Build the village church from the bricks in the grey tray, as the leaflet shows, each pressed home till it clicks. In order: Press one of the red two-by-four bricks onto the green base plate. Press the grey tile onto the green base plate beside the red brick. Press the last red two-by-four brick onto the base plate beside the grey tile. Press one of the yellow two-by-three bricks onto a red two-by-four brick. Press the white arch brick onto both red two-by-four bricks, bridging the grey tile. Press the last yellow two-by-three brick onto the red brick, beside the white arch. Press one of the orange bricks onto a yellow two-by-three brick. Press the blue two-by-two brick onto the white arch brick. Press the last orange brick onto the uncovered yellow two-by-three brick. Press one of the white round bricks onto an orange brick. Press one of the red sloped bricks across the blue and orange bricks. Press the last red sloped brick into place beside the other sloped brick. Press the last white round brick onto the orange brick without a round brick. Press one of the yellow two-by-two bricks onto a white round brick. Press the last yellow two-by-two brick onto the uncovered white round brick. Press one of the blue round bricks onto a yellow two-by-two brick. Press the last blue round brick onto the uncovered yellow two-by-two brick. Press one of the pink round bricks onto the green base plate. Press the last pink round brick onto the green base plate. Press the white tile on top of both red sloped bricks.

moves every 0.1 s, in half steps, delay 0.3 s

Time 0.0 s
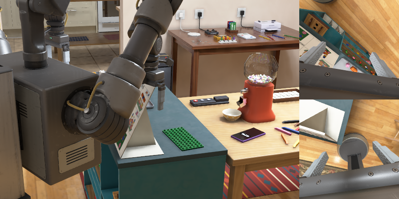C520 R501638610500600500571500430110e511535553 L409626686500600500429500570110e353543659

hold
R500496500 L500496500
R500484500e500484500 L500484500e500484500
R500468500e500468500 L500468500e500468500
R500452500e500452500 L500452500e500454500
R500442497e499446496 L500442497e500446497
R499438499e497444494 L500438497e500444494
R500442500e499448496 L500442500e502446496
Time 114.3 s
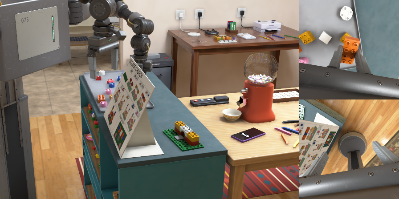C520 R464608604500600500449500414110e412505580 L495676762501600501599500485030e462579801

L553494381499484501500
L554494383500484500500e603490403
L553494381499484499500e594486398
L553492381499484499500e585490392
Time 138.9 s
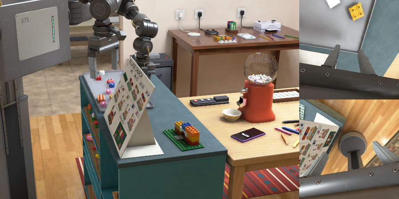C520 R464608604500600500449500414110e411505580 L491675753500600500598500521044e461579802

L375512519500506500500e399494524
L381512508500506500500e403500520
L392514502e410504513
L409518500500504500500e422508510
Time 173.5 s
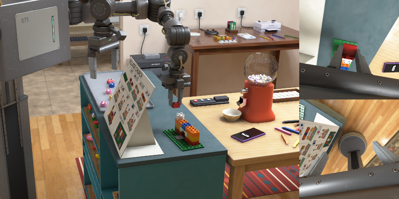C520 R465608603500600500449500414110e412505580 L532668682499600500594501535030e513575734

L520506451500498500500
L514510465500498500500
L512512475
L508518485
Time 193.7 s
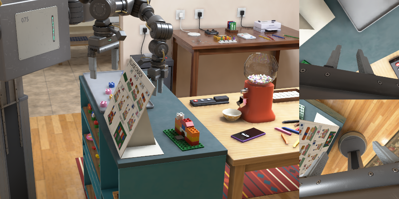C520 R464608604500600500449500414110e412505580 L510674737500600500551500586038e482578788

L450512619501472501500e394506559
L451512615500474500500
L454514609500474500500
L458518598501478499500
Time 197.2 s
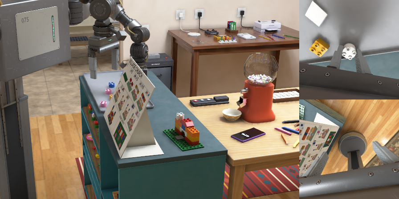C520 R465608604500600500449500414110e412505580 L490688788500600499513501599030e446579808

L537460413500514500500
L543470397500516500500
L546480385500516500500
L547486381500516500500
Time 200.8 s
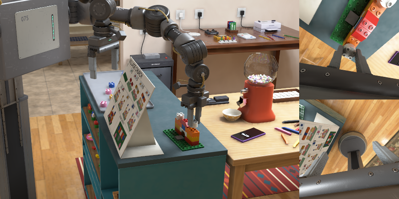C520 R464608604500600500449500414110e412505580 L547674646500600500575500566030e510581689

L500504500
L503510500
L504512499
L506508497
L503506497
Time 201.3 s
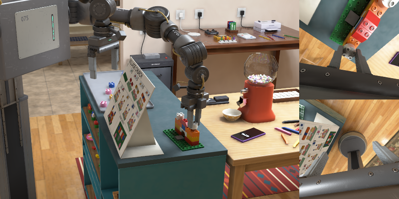C520 R464608604500600500449500414110e412505580 L547675646500600500575500566030e510581689

L501506499
L499510499
L499516499
L499520499
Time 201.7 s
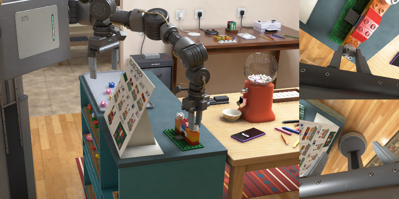C520 R464608604500600500449500414110e412505580 L547677646500600500575500566030e509583688

L500524500
L499520501
hold
hold
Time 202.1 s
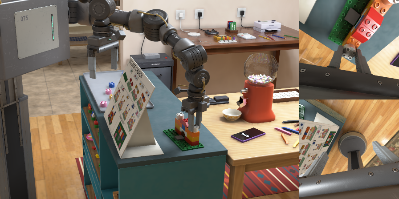C520 R464608604500600500449500414110e412505580 L547678646500600500575500567030e509584687

L499510501
L499500501501500501514
hold
L499498499
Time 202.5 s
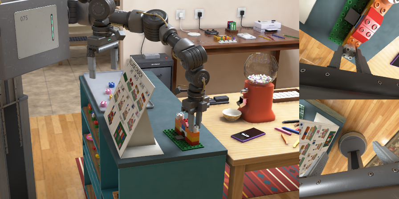C520 R464608604500600500449500414110e412505580 L547678646500600500575500566030e509584687

hold
hold
hold
L500498500
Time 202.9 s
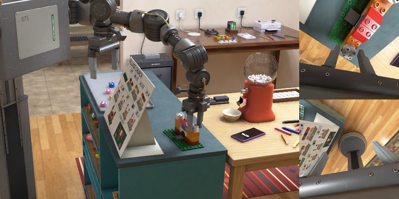C520 R465608604500600500449500414110e412505580 L547678646500600500575500566044e509584687

L501480501
L500462503
L495452510
L488456522500502500500
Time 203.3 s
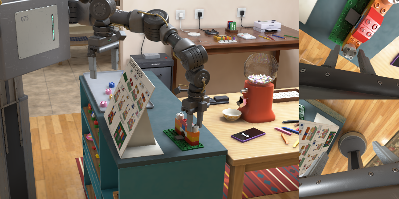C520 R465608604500600500449500414110e412505580 L547677646500600501575500566044e509583687

L479468545
L468478568500504500500
L459488594500504500500e519474622
L450494610500506500500
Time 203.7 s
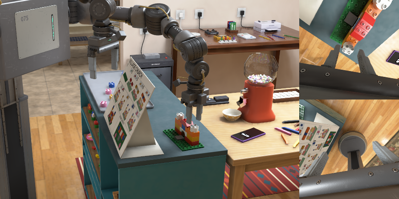C520 R464608603500600500449500414110e412505580 L546669649500600501575500566044e512577695

L446500617499506501500
L443504620500506503500
L444506621501506501500
L446506620501506501500
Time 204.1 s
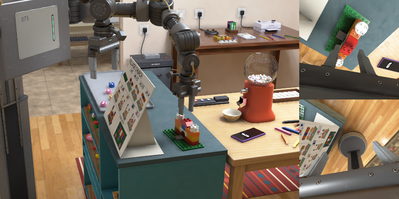C520 R465608604500600500449500414110e412505580 L537667668501600500577499563044e514573719

L444508621500506500500e469496625
L446506620499506501500
L443508620501506501500
L443508620501506501500
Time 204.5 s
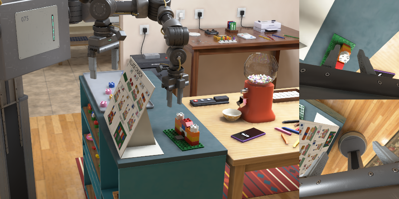C520 R465608604500600500449500414110e412505579 L527668691501600500580499560044e510574743

L439508618501506501500
L437508617500506500500
L434510617500506500500
L432510614500506500500
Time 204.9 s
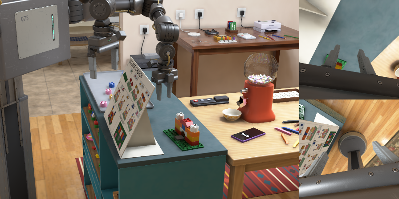C520 R464608604500600500449500414110e412505579 L517670713500600500582499557044e501574765

L429510611501506501500
L425510607501506501500
L421510602500506500500
L412512599500506500500
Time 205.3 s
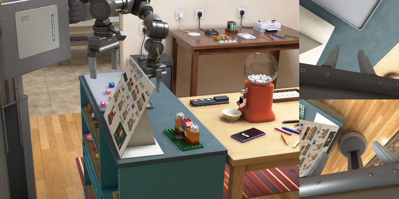C520 R464608604500600500449500414110e412505579 L504672735500600500584499554044e485577785

L404514591500506500500e371512573
L397514580500506500500e368514561
L392516566500506500500e368510553
L392518558e374506539
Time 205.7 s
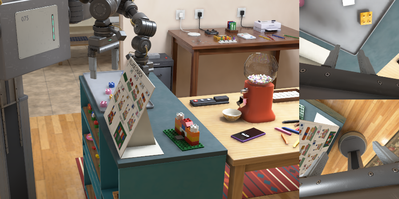C520 R465608604500600500449500414110e412505579 L489674753501600500586499550044e463578801

L402522545501504501500e390504529
L417524537500504500500
L438524528
L453526523500502500500
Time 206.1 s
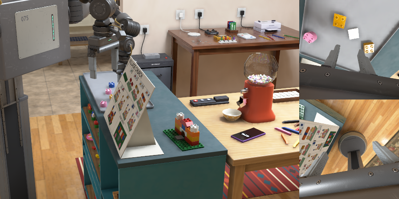C520 R464608604500600500449500414110e412505580 L469678765500600501588499548044e439580809

L471524513
L483522508
hold
hold
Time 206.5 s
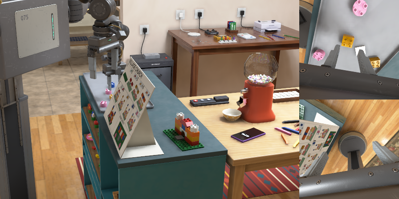C520 R464608604500600500449500414110e413504579 L459682769501600500589499546044e427581811

L500500500
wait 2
Re493508501 L499512499e503512500
L501524499e507518499
L501534499499500501500e507524499
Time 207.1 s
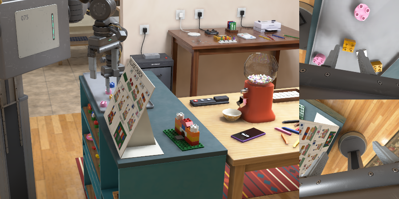C520 R464608604500600500449500414110e413504579 L459684770501600500589499546044e426581811

L501534499
L500532500
L500526500
L500516500
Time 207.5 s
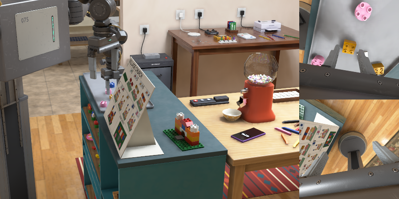C520 R464608604500600500449500414110e412505580 L459688770500600500589500546044e428585811

hold
hold
L500498500500500500460
L500498500500500500460
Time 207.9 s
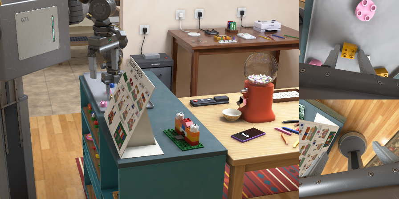C520 R464608604500600500449500414110e412505580 L459693770500600500589500546044e429587810

L500500500500500500460
L500500500500500500460
hold
hold
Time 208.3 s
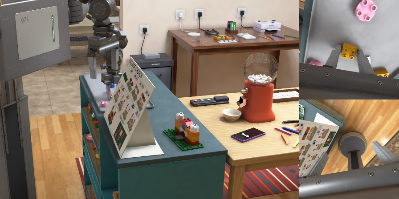C520 R464608604500600500449500414110e412505580 L459693770500600500589500546031e429587810

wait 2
L499482499
L500462500
L504450496
L513452490e511478500
L533456477e541484497
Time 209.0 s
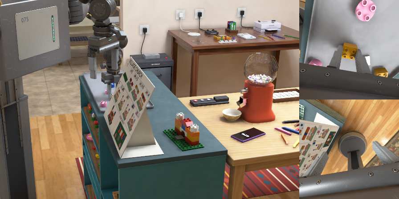C520 R465608604500600500449500414110e412505580 L459690770500600500589500546030e428585811

L553462466501502501500e572490492
L576466453e605492483
L591470445
L601472438500502500500
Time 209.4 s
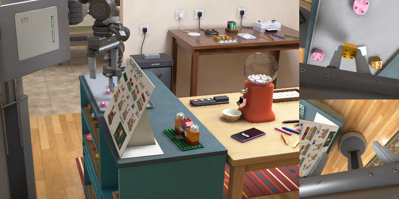C520 R464608604500600500449500414110e412505580 L464681766500600500589500546030e434581810

L604474432500504500500
L601478429
L600478425501504499500
L596478421
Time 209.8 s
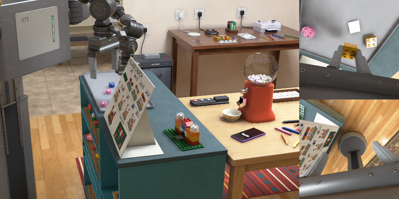C520 R465608604500600500449500414110e412505580 L482676755500600500590500544030e457580804

L592478414499504499500
L583480408
L578480405500504500500e595484414
L572478399e590480406
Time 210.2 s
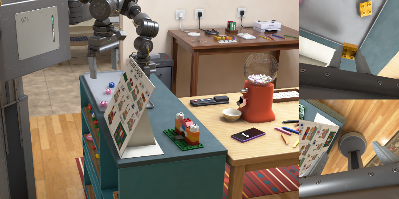C520 R465608604500600500449500414110e412505580 L500672741500600500590500543030e478578791

L570478396501504499500e584482402
L563480391e575484402
L558480390499504499500e564486396
L553482390e557486397
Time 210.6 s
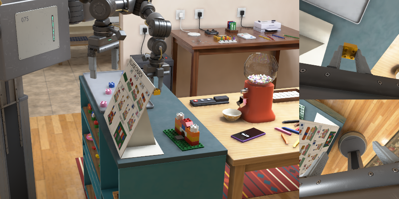C520 R464608604500600500449500414110e412505580 L514668722500600501591500541030e495575774

L550484390500504500500e551490394
L546484394e544486398
L541488404e534490402
L536492416499502499500e525486419
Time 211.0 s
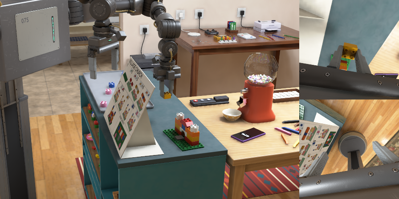C520 R464608604500600500449500414110e412506580 L524665701500600500592500539030e506573754

L532496429e518492423
L526500443499502499500
L521506455
L515508466500502500500
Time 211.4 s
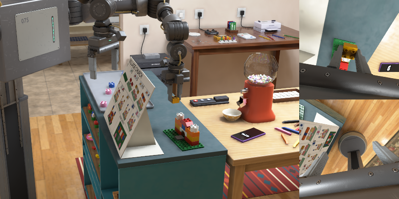C520 R465608603500600500449500414110e412505580 L531663685500600500593500537030e512570737

L511512476
L506518486
L503520494
L500524497
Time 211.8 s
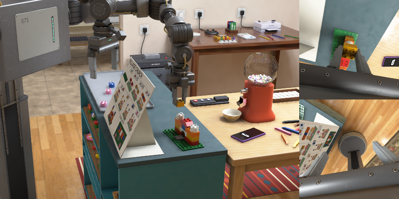C520 R464608604500600500449500414110e412506580 L534665678500600500593500536030e513571729

L499524499
L500516500
hold
L500500500
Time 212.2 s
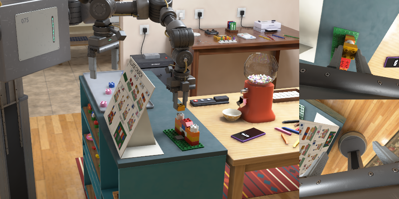C520 R464608604500600500449500414110e412506580 L535669677500600500593500536030e513574727

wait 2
L500504497
L502508496500498500500
L503510494
L504508496
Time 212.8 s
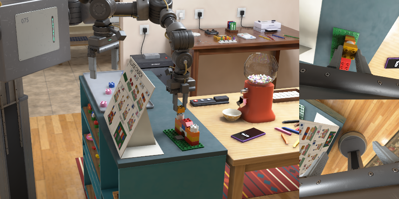C520 R464608604500600500449500414110e412506580 L535670677500600500593500536030e514575727

L503506497
L501506499
L500510500
L500514500
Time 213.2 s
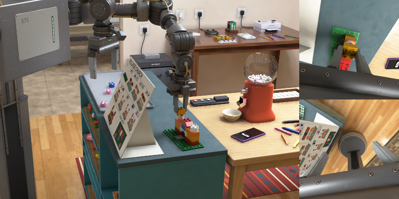C520 R464608604500600500449500414110e412506580 L535672676500600500593500537030e514576726

L500520500
L500524500
L500520500
hold
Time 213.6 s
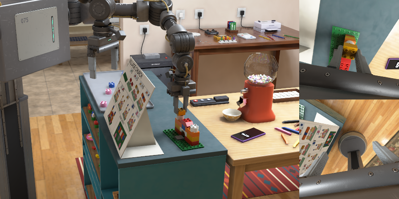C520 R464608604500600500449500414110e412506580 L535673676500600500593500537031e514577726

hold
hold
L499510501
L499500501501500501514
hold
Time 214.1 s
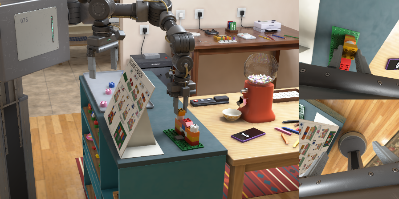C520 R464608604500600500449500414110e412506580 L535673676500600500593500537030e514577726

L500498500
hold
L499494499
L499480501
